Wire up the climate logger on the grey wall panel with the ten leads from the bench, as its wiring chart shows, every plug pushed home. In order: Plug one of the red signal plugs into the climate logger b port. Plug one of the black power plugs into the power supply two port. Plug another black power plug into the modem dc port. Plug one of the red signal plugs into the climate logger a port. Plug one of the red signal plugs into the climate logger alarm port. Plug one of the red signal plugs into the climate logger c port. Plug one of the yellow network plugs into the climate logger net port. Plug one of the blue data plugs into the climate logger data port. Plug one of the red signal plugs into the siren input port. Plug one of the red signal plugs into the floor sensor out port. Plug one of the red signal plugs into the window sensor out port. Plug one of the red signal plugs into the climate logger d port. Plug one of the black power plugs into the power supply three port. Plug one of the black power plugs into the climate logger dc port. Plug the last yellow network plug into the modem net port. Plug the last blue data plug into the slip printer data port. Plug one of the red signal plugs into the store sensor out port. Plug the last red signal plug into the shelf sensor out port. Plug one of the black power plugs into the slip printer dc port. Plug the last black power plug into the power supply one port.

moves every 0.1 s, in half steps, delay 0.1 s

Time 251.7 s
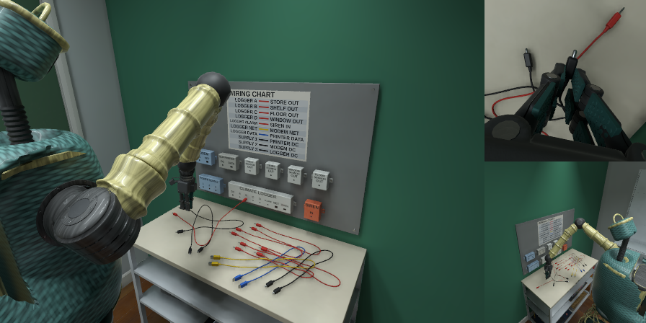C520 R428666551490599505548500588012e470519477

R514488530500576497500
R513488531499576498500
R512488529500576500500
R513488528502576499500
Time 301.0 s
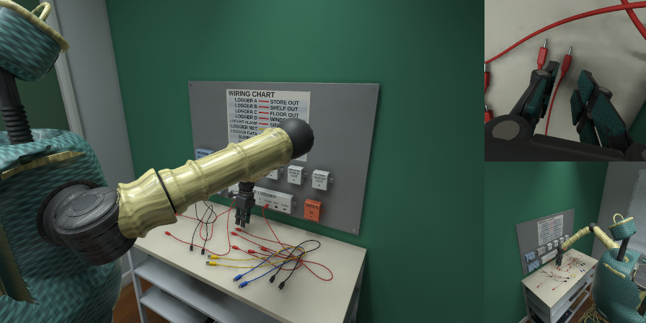C520 R497680532489599506555500584029e533553435

hold
hold
hold
R497510497500500500495
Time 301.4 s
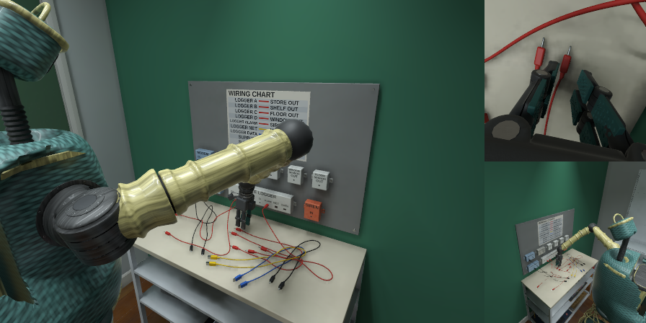C520 R497681532490599507555500584029e533553435

R498522494500500500493
R498532494e501520507
R499534496e501522507
R500528497e501518504
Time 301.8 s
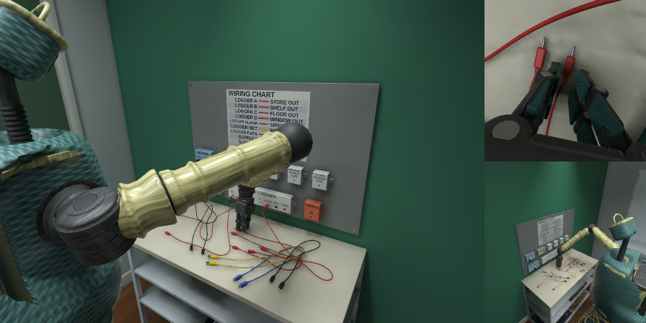C520 R497687531490599507555500583022e533557436

R499518498e500508503
Re500504503
hold
hold
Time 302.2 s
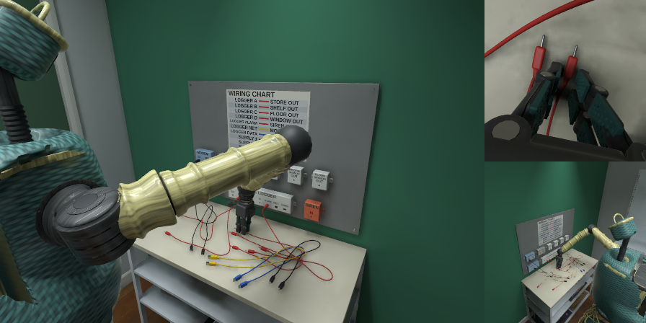C520 R497689530490599507555500584021e533558437

R499504498500500500500
R499504498500500500490
R499504498500500500490
R500504500500500500490
R501502502500500500488
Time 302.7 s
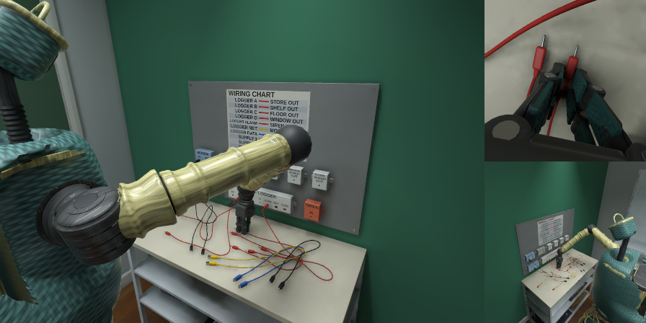C520 R497689530490599506555500583012e533558437

hold
hold
hold
hold
R500492500
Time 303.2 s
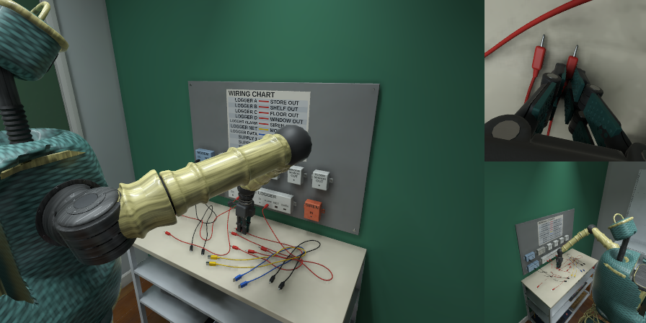C520 R497689530490599506555500583011e533558437

R499478498
R494448492
R488424486500502500500e507456468
R486412480500510500500
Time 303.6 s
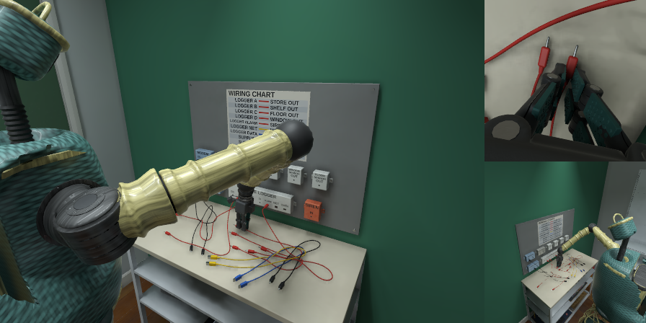C520 R496679529490599507556500583011e534551433

R485418479500524500500
R491438489498544501500
R497462500498564501500e485454497
R498478507498576501500e479460509
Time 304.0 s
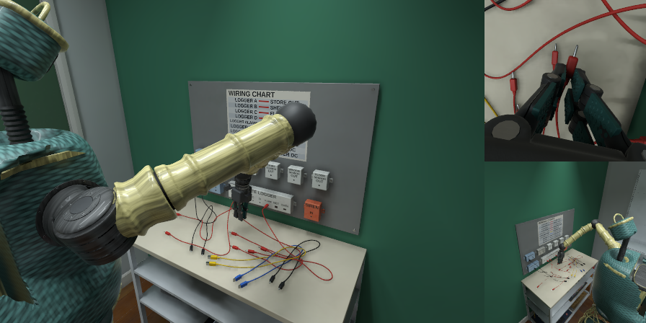C520 R494665526493599510579500562011e532539429

R502484509500580500500e473456517
R502484509499580498500e468454524
R502484509499582498500e463454528
R502486509500582500500e459454529
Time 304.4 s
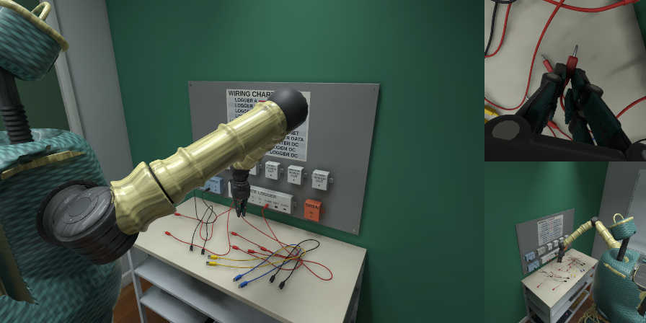C520 R494662528500599512600500505011e526529433

R503486510500580500500e458456530
R507490515500572500500e462468532
R513496525500558500500e469482531
R522506539500536500500e482508531
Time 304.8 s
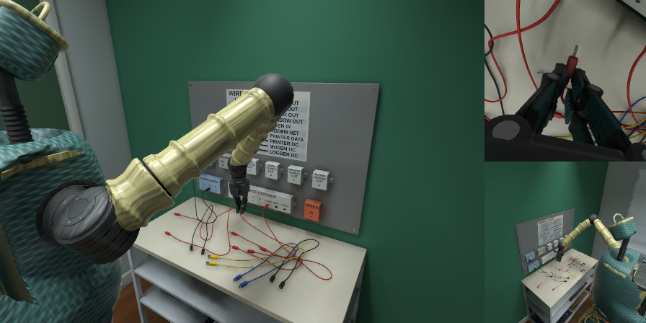C520 R496660532505599511589500454011e518522440

R528512547500518500500e495526528
R526512541e500526521
R519508526e500518513
R507502512e501510507
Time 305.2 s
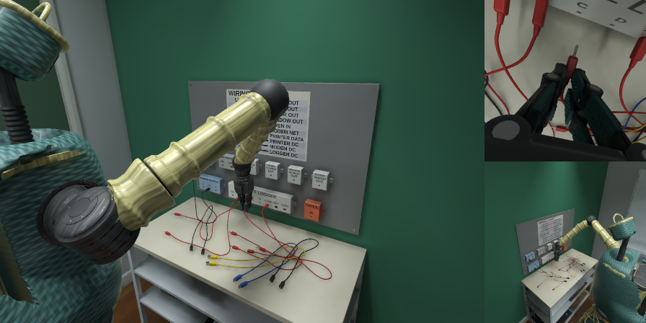C520 R502663540506599510585500447011e517527445

Re500502503
hold
R497500500500502500500
hold
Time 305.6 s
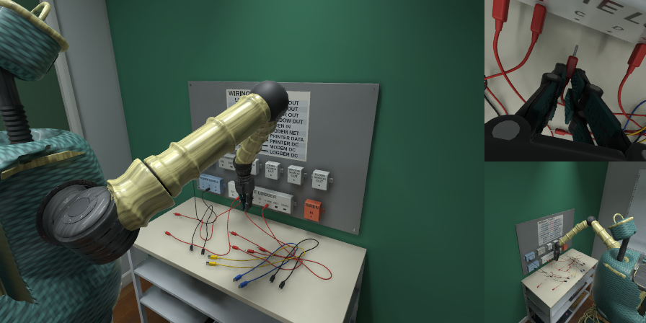C520 R502663540506599510584500446011e517527445

R500500500
R500500500
hold
hold
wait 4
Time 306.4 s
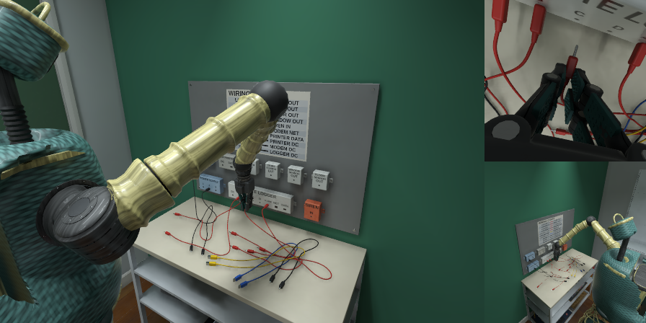C520 R502663540506599510584500446011e517527445

hold
R499498511
R498498523
R501498526
R505498525
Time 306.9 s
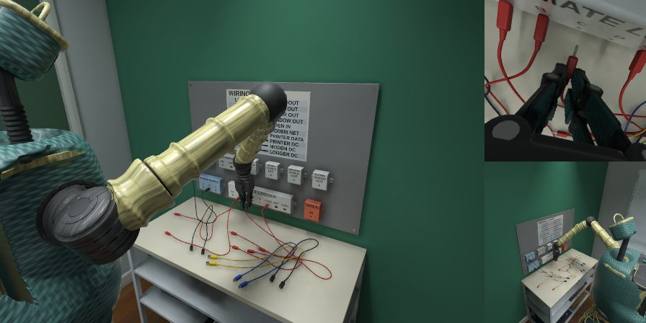C520 R502662544506599510584500446011e516529447

R507500520e502516509
R510500518
R510500515
R507498512
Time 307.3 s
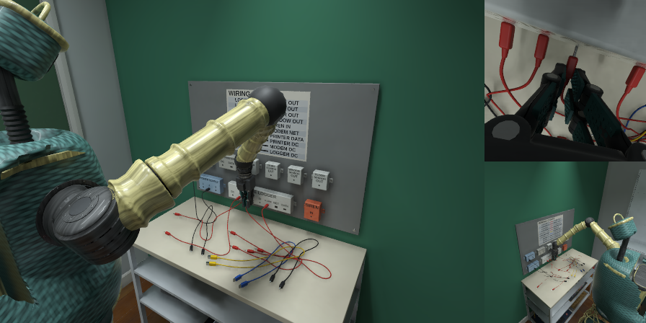C520 R504662548506599509584500446011e516531449

R506500510
hold
hold
R505500512
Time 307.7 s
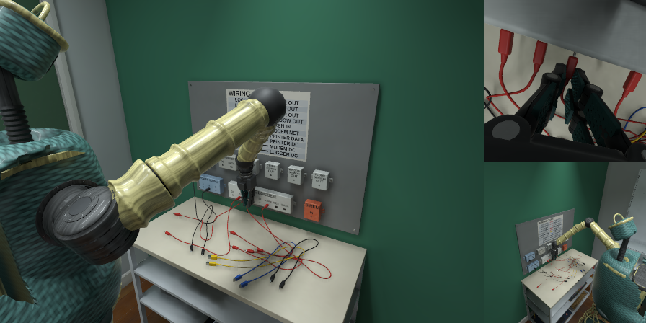C520 R504662549506599510584500446011e516532449

R510500518
R512500521
R511500519
R505500509
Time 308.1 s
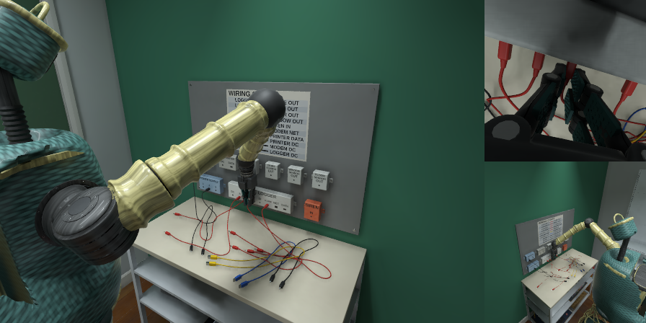C520 R505662550506600508584500446011e516534450

R501500502
R500500500
hold
hold
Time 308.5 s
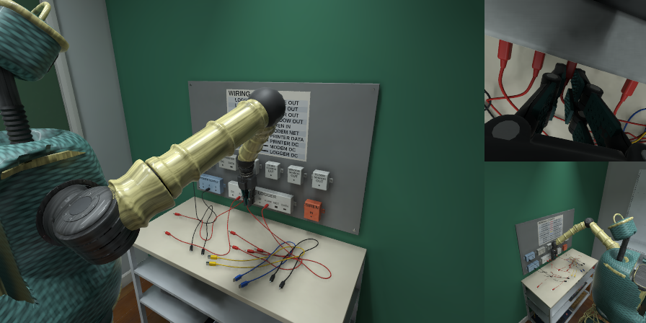C520 R505662550506599509584500446011e516532450

R500500503500500500510
hold
hold
hold
hold
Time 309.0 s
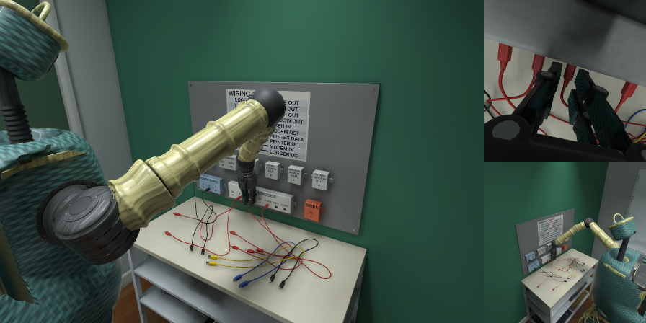C520 R505663551506599509584500446021e516533450

hold
hold
R496492495
R491486486e503486487
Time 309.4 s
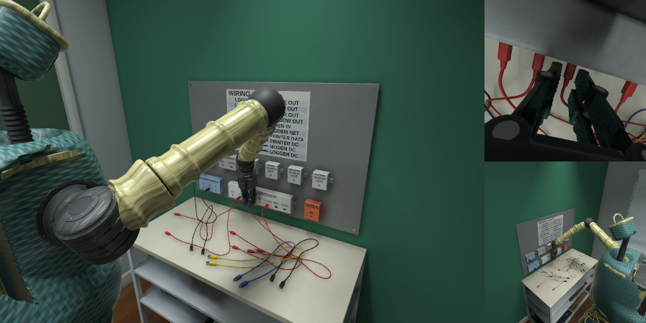C520 R505662550506599509584500446021e516532450

R480476470e502472477
R468470449e501456467
R454470429502494499500e502446459
R447478414500486500500e503446453
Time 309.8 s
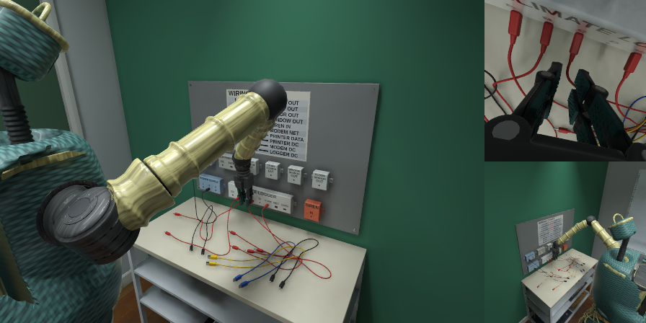C520 R498657540506599511585500447021e516523443

R451490416498466501500e511464451
R460502424498446501503e526488450
R467512429499434498500e537508451
R469516432500426500500e541520450
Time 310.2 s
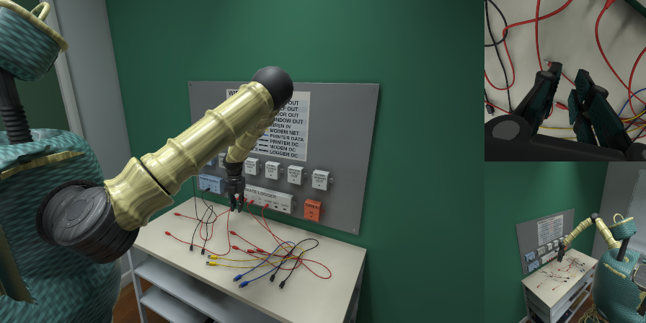C520 R489656523503599512598499480024e520519432

R469518435498422501500e543526451
R470518436498422501500e540528454
R472518435500422500500e537526456
R470518433500422500500e534526456
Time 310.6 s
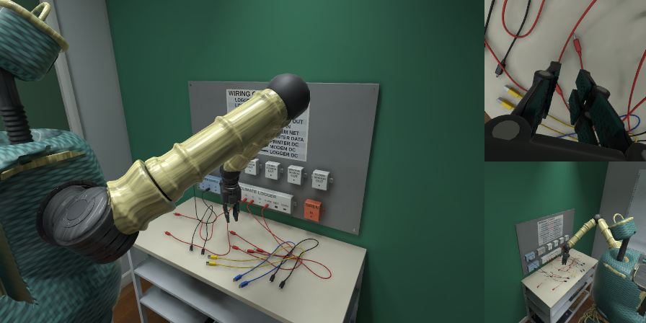C520 R483660508496599512592499539024e529524422

R470518433500422500503e530526462
R470518433498422501500e527526464
R470516436498422501500e524522467
R472518438500424500500e519524473
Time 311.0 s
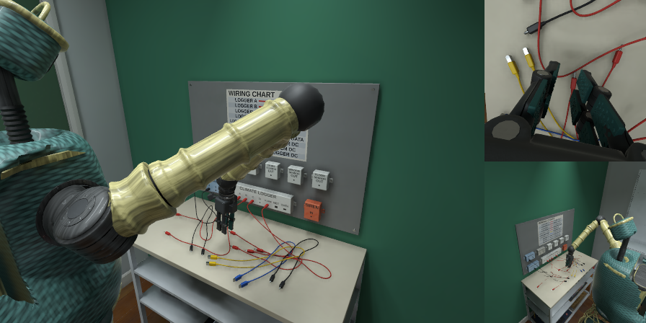C520 R476664494490599507555500584027e535529414

R474526444500432500500e517522483
R477536454498442501500e513528500
R485552473498462501500e507534518
R494564490498482501500e503536531
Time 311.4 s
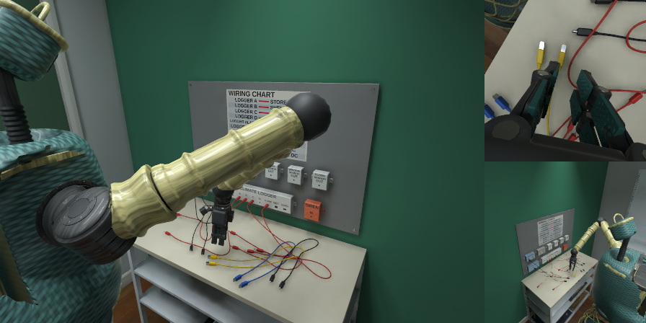C520 R472672484487599502516500599027e537535414

R499554498500494500500e502532527
R500536503
R498518501
R498504501500500500500
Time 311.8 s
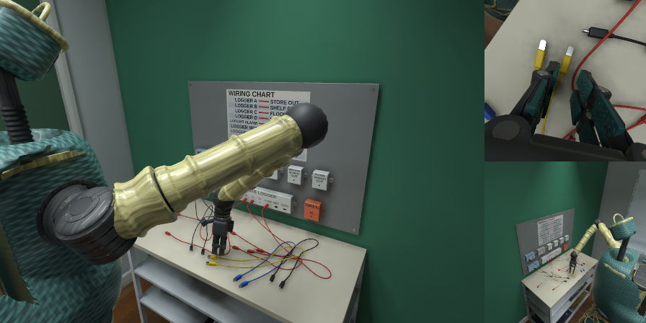C520 R472681484487599502513500599027e537540419

hold
hold
R499510496500502500496
R499522493500502500494
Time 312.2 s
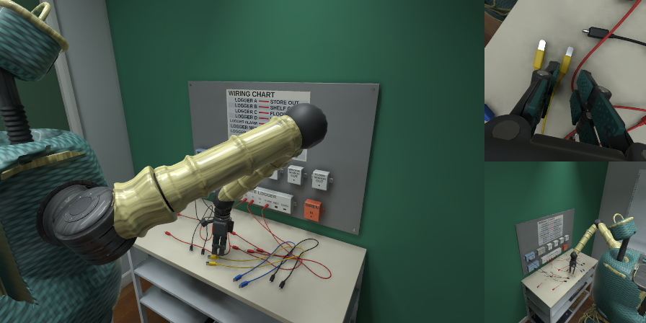C520 R472682484487599502513500599023e537541419

R501530494500502500500
R500534497
R500528497e502522512
R499516498e504516502
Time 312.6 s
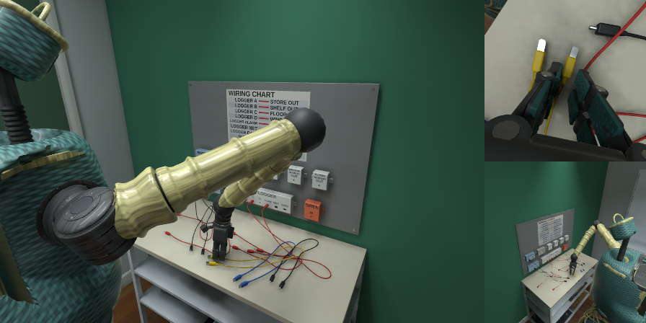C520 R472689483487599502514500599021e538545422

R499506498
hold
hold
R500506500500500500479
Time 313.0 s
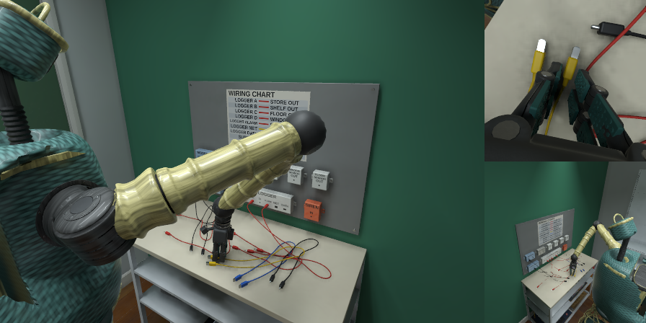C520 R472689483487599502514499599021e538545422

R500504500
hold
hold
hold
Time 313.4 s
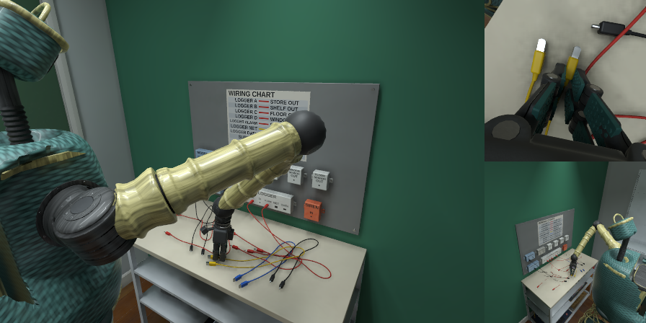C520 R472689483488599502514499599011e538545422

hold
R499492498
R499476498
R500448500
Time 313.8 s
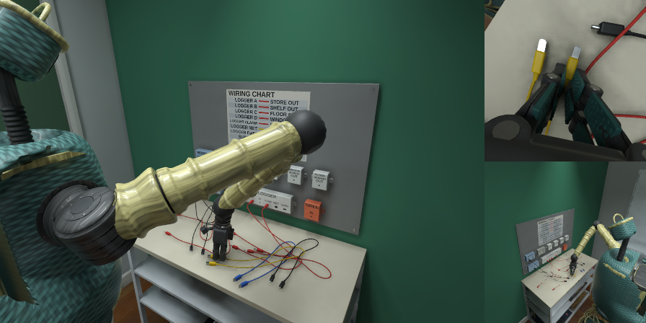C520 R472687482487599503514499599011e538543421

R501426502497504500500e502456462
R509422505496518501500
R520432509494532502500
R534456516490552503500
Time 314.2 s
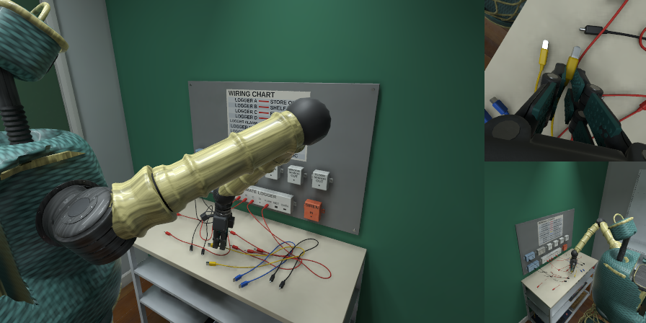C520 R474671484487599502527501596011e538534412

R544478521488570505500e505492478
R550492526488578507500e509504477
R552496525489580509500e509504477
R552494525492580509500e508504475
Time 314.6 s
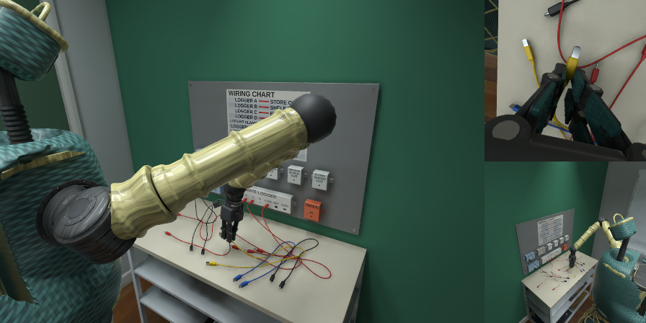C520 R485668488482598502574512567011e539534407

R549494524493580511500e508500475
R550494523496580511500e507500474
R552494525496580511500e507498474
R552494525497580513500
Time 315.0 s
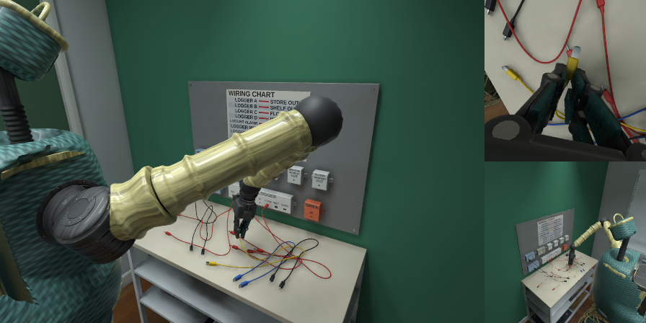C520 R496667494477597510597521512011e541534401

R550494526502578514500
R546494524505568522500
R541494521511556532500
R533496517519538544500e544592403
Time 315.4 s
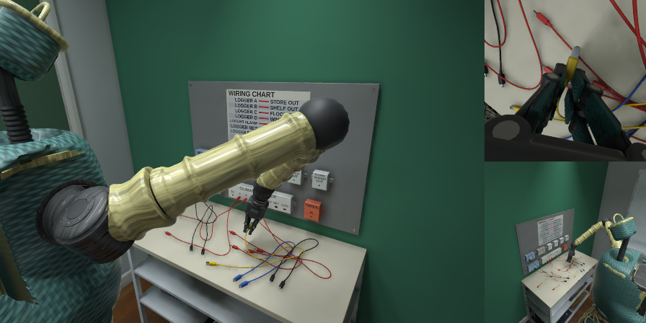C520 R506666499470592526585538464011e544538392

R527496514526520553500e545622395
R522496510532510557500e536630402
R517494512533506556500e524624420
R515492511533504556500e515614443
